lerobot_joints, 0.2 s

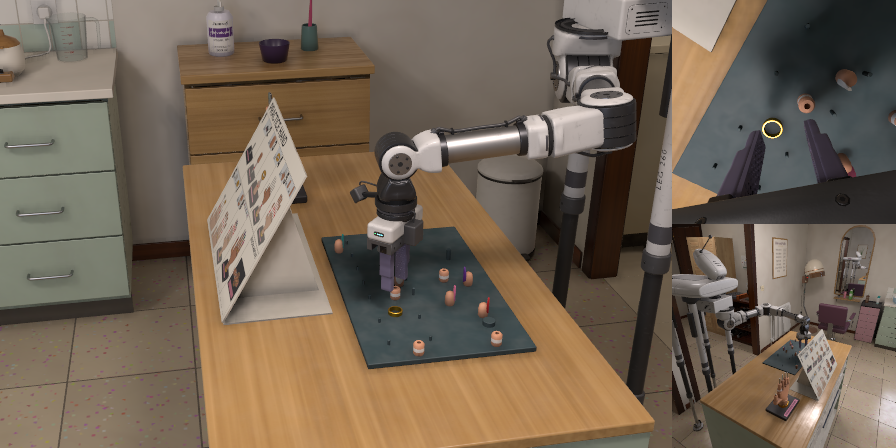R joints -68 95 97 82 -96 -84 38, 761 269 70, -1 0 -100, -78 -62 1, 39. Torso joints 668. Base. Camera 1308 1527 825, -30 -85 -43, -94 33 0
{"j1.pos": -68.1, "j2.pos": 95.2, "j3.pos": 96.8, "j4.pos": 82.4, "j5.pos": -96.2, "j6.pos": -84.4, "j7.pos": 37.9, "grip.pos": 36, "t1.pos": 668.4, "forward.pos": 0.0, "left.pos": 0.0, "turn_left.pos": 0.0}

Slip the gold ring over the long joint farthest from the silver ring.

{"j1.pos": -67.7, "j2.pos": 94.1, "j3.pos": 97.9, "j4.pos": 79.3, "j5.pos": -95.5, "j6.pos": -83.2, "j7.pos": 39.2, "grip.pos": 36, "t1.pos": 666.6, "forward.pos": 0.0, "left.pos": 0.0, "turn_left.pos": 0.0}
